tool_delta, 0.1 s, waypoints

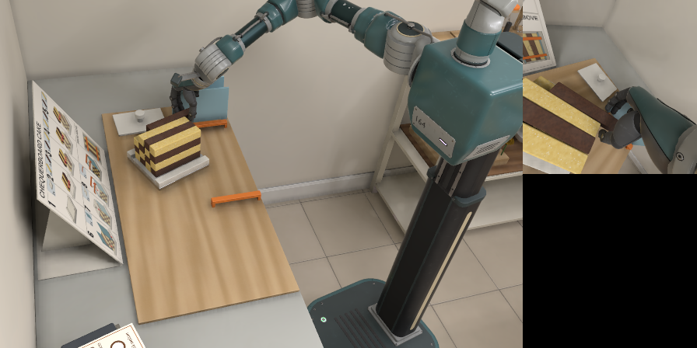R -121 998 1293, 3 100 -10, -66 9 75, 40, tips 15 20 124, 23 74 125, 6 74 125, -10 40 65, -21 39 59. Base. Camera 1128, 7 68 73, 100 -10 0

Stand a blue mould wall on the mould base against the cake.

R477500495486501487499t499500500i500499500m500500500r500500500l500500500 B500500500
